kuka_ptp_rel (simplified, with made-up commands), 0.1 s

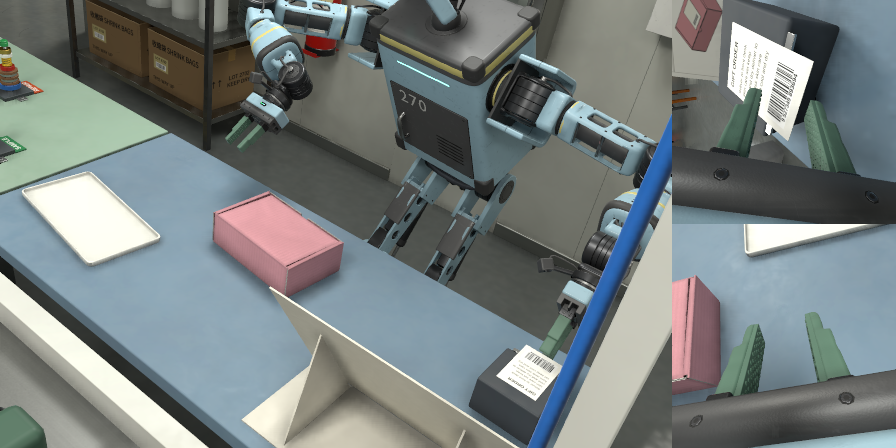R joints 126 44 -109 122 32 -71 94, 590 -176 144, 82 1 -58, 1 -100 0, 36. L joints 143 97 -125 91 84 -32 -86, 510 657 91, 74 9 -67, -67 -7 -74, 38. Torso joints 399. Base. Camera 1489 985 933, -61 -56 -56, -72 68 12

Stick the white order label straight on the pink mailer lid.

L: PTP_REL {A1 -0.20, A2 -0.68, A3 -0.17, A4 -0.64, A5 0.54, A6 0.37, A7 -0.15}
